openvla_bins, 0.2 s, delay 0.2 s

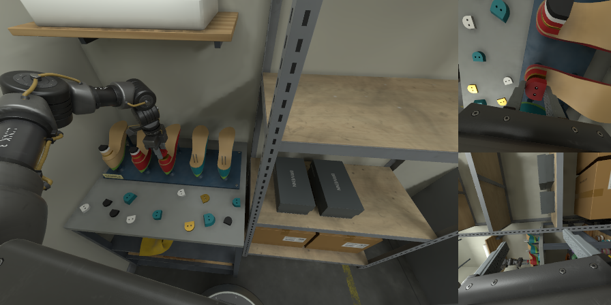R 215 608 492, 14 -79 60, 14 62 78, 110. L -301 0 782, 0 68 73, 9 -73 68, 37. Base. Camera 749, 0 -69 -73

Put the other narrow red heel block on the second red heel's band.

128 128 128 128 128 128 255 128 128 128 128 128 128 76 128 128 128
